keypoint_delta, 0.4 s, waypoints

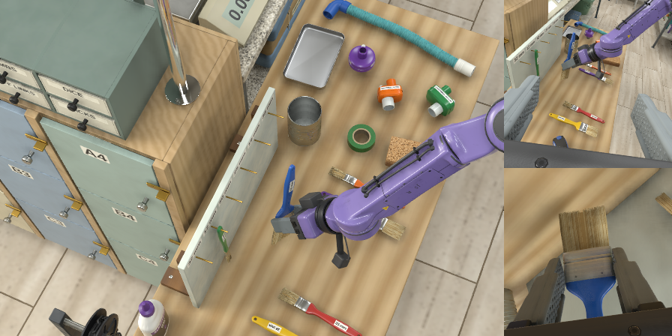R -7 1569 639, -60 75 28, -71 -34 -62, 49. L -62 1245 215, 22 36 91, 97 -4 -22, 94. Camera 1682, -5 90 43, 100 5 0

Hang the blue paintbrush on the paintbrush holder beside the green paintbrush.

R468516477474476511523523489 L500500500
